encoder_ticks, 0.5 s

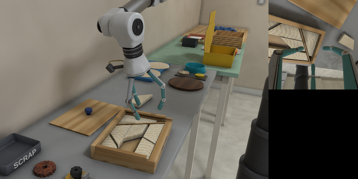R joints 86 2 -112 81 -86 83 -5, 397 75 73, -14 -24 -96, -11 -96 26, 82, tips 0 -47 199, 41 23 199, -41 23 200. Torso joints 483. Base. Camera 97 818 463, 39 -84 -37, -90 -43 4
3025,2074,778,2966,1071,2994,1994,82,0,-47,199,41,23,199,-41,23,200,483,0,0,2048

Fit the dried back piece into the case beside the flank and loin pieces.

3068,2405,764,3141,988,2837,1514,82,0,-47,199,41,24,199,-41,24,200,481,0,0,2048
